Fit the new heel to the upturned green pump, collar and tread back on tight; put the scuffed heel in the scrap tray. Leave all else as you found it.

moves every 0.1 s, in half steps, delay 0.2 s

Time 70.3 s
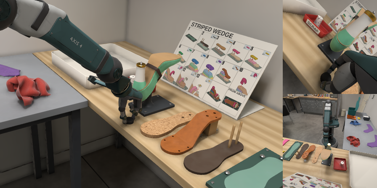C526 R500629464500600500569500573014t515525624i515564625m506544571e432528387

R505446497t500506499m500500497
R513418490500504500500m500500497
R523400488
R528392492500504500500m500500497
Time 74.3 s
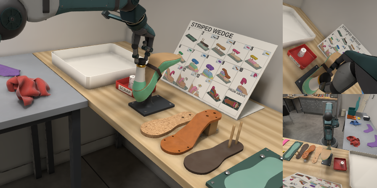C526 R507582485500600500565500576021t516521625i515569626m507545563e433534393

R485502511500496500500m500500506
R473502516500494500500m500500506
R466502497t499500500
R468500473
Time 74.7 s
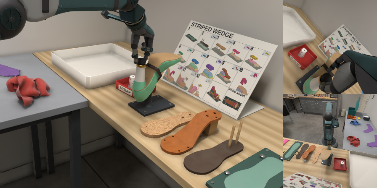C526 R506582486500600500564500577021t516522625i515571626m507544569e433533393

R488498471500502500500m500500502
R513500482500504500500
R528502482499506502500
R532500472499506502500i498497499
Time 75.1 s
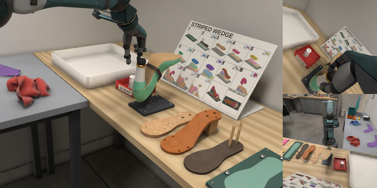C526 R500582483500600500563499577022t515522625i516574626m507544574e429528389

R530502465500506500500i498494499
R529502470500506500500i498487499
R541500511i500484498
R557500554i500486498
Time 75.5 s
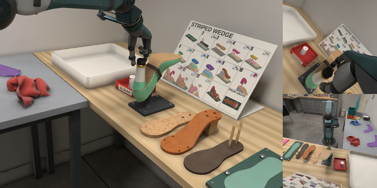C526 R505582480501600500565499576026t515522625i515582626m507544574e430528388

R537506553i500496499
R498502527500496500500i500503501
R473496519t504504500i500505501
R472500526501494498500t507505500
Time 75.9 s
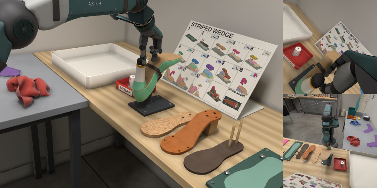C526 R513583486500600500567501575022t512518625i515566624m507544574e438539396

R475500529t512507500
R474500528500496500500t517513500i500501500
R464500496t517520499
R451502450t509518498
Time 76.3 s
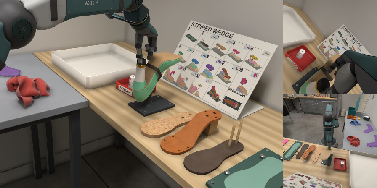C526 R508582489500600500564500577034t505509624i515571625m507544574e436539397

R464496437t499503500
R499498465500504500500t495496501
R527504484499506502500t494494501
R534502473499506502500i499498500
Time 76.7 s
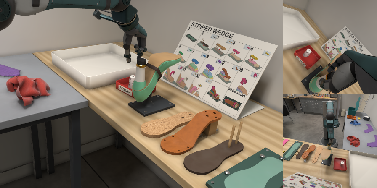C526 R500582483501600500563499578015t522528623i515573625m507544574e429529390

R533502465499508502500t498498500
R530502465i498488499
R540500503500504500500i499484499
R555498550500502500500i501487498
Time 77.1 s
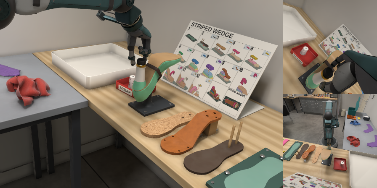C526 R505582480501600500565499576026t516523624i515583626m507544574e430529389

R540506558499500502500i501497499
R501506535500496500500i501502500
R475496520501494498500i500504501
R472500523t507504500
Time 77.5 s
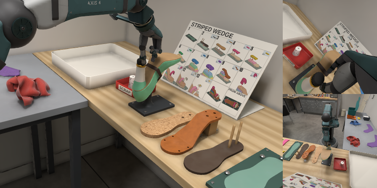C526 R513583486499600499567501574021t513519625i515567624m507544574e438539396

R474500530500496500500t512506500
R475498529500496500500t516512500i500501500
R466500500t516519500
R451502453t508518498
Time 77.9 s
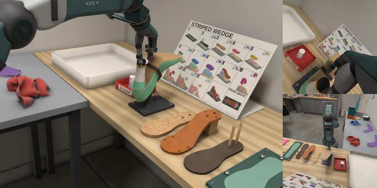C526 R508583489500600499564500577033t506509624i515571625m507544574e436539397

R461496438t500504500
R496496462500502500500t495497500
R524504484500504500500
R532502478499506502500i498499500
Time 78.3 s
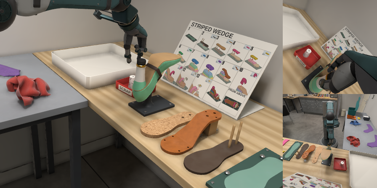C526 R500582483500600500563499578015t521528624i516572625m507544574e429529390

R533502465499508502500t498498500i498498499
R531504464499508502500i497490499
R539502497i498485498
R555498547i500487499
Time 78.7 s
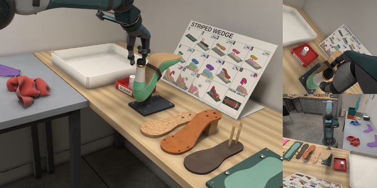C526 R505583480500600500566500575025t516523624i515582626m507544574e430528388

R543504558500500500500i501496499
R506504536500496500500i501501500
R476496519i500503501
R472500523501496498500t506504500i500503501
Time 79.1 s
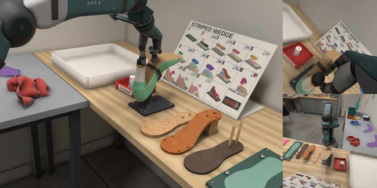C526 R513583486500600500567501575022t512519624i515568625m507544574e438540396

R472498529501494498500t511505501
R474498530t516510501
R466498503500498500500t518517500
R453502457t511520498
